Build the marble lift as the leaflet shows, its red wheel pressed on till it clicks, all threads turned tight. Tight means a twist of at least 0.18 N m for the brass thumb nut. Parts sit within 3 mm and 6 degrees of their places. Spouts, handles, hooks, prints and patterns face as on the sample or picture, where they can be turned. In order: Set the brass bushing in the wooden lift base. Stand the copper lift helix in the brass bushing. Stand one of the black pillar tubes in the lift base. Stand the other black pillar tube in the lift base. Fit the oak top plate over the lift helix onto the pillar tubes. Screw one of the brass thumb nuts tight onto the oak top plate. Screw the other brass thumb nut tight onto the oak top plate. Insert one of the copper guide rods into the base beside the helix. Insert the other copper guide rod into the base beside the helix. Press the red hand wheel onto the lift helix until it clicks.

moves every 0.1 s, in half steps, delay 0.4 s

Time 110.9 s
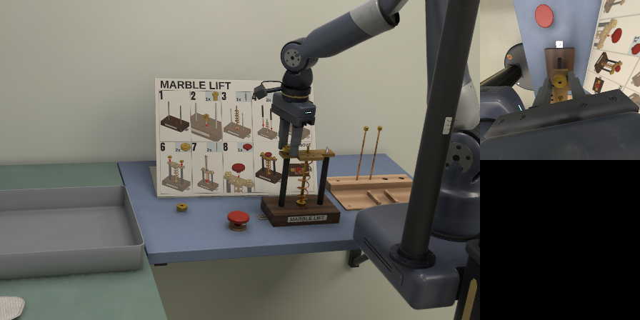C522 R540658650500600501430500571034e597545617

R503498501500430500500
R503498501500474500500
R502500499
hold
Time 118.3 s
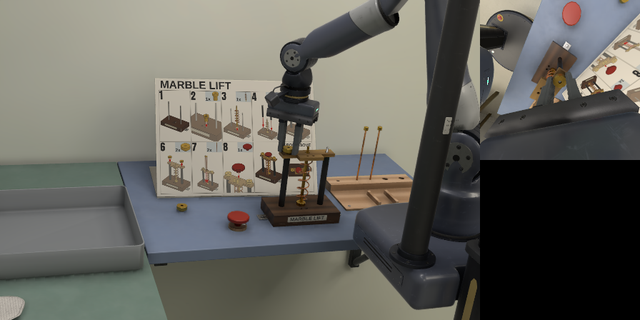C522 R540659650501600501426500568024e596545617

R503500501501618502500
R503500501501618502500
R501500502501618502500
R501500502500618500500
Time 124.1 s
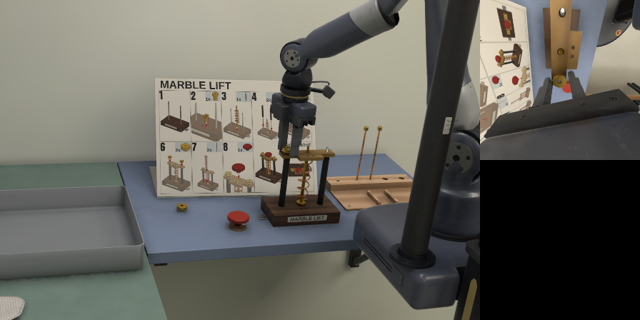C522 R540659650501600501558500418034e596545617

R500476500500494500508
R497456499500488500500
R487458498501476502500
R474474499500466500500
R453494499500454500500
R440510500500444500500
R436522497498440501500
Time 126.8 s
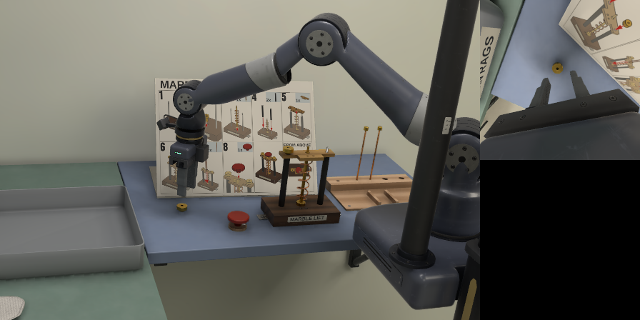C522 R481693648501600500525500597042e549588625

hold
hold
R503506501
R503516501
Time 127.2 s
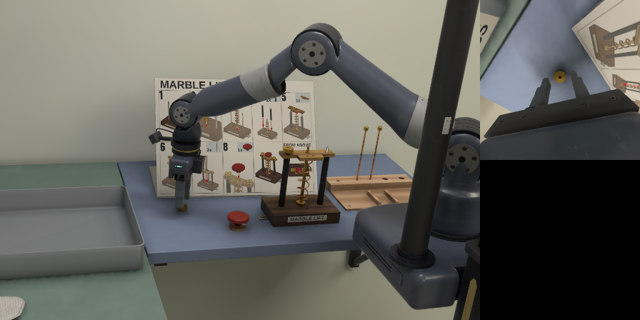C522 R481696648501600500518500598042e548590625

R502520499
R502516499503500501500
R502508499
R502502499
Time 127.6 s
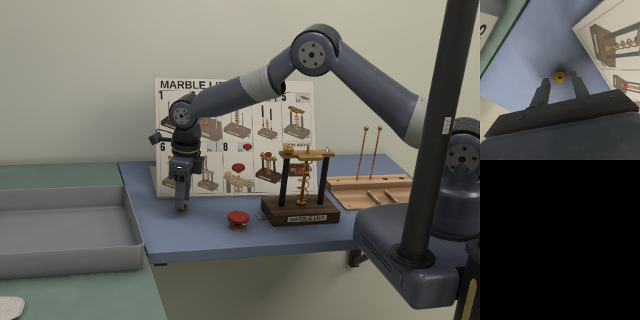C522 R481698648501600500518500598042e547592626

hold
hold
R502498499500500500460
R502498499500500500460
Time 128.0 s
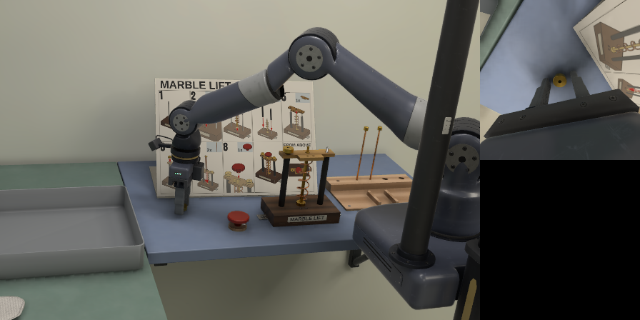C522 R480700648501600501518499598042e547593625

R502498499498500501461
hold
hold
hold
hold
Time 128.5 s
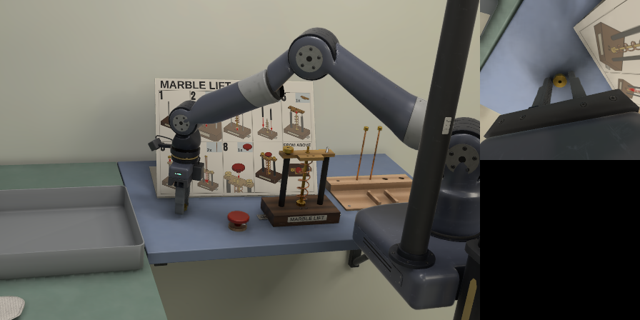C522 R480700648501600501518499598026e547593626

hold
R505472502500488500500
R511446503500474500500
R525424511500458500500
R542420518500446500500
R556424521500442500500
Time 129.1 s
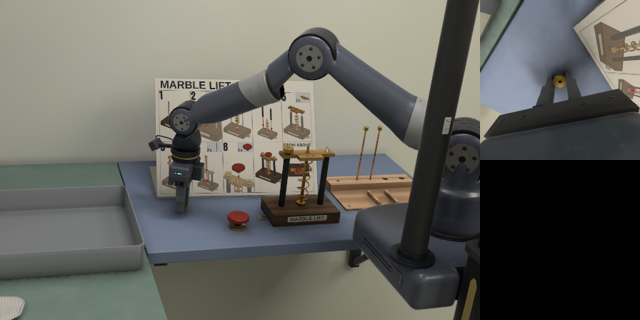C522 R481699648500600501515499599024e547592626

R566432523502440499500
R573438523502440499500
R577442523499440498500
R582446523499438498500
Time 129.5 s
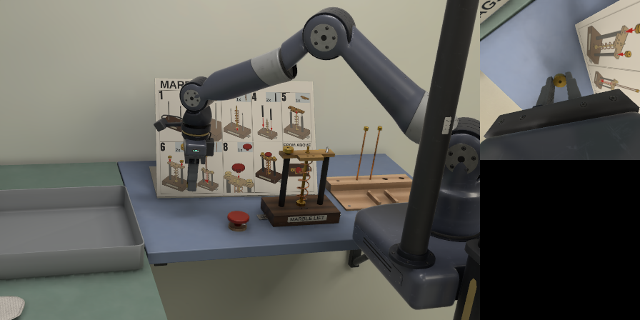C522 R489682651500600500478500598024e556578626

R584448519500438500500
R585452516500438500500
R586454513502438499500
R587456511501438497500
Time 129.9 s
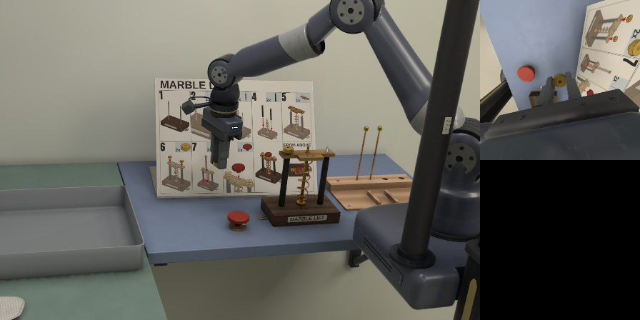C522 R505670656500600500437500578024e569564626

R590456509499438498500
R591458506499438498500
R591460502500438500500
R591464499500440500500
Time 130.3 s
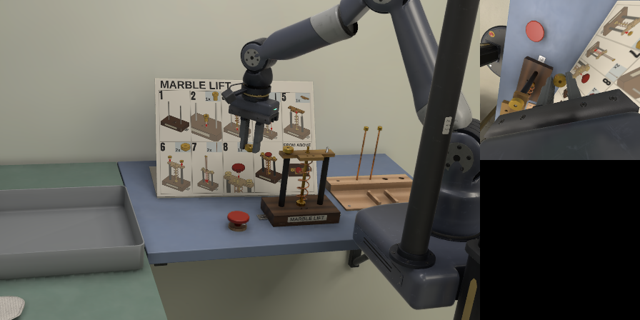C522 R523660659500600501409500542024e584553624

R592468496502440499500
R593474493501440497500
R589482491499442498500
R573498491500452500500
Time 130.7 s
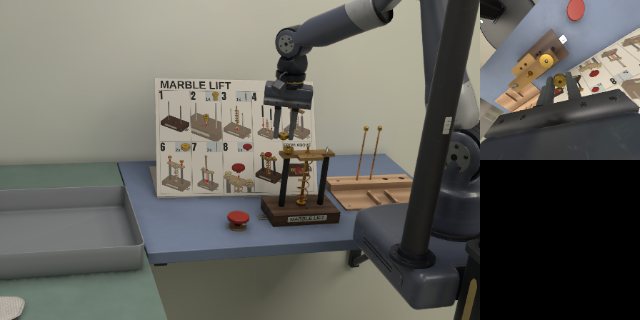C522 R543652660500600500400500497024e599545619

R554512490500462500500
R531524494499474498500
R513528499499486498500
R503520501500494500500
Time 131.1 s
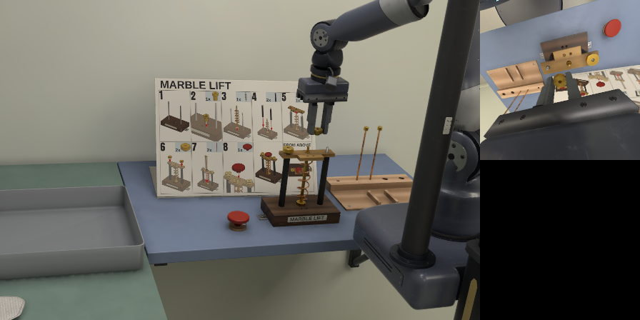C522 R561648658500600501410501457024e612541611

hold
hold
hold
R502500499
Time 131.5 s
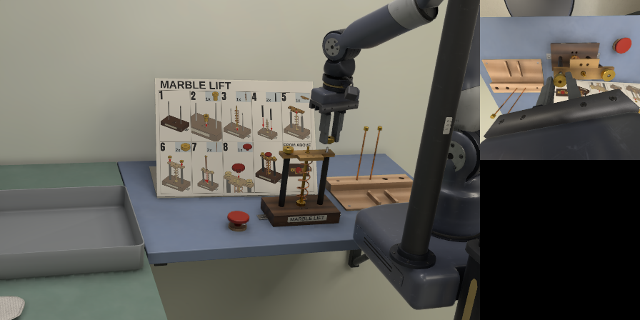C522 R565654657501600500416501445024e612541612

R502506499
R500510500
R500510500
R502508499
R502508499
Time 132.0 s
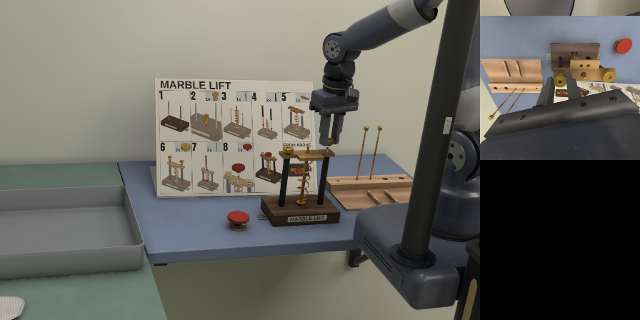C522 R565654657501600500416501445024e612541612

R503508501
R503508501
hold
R503502501
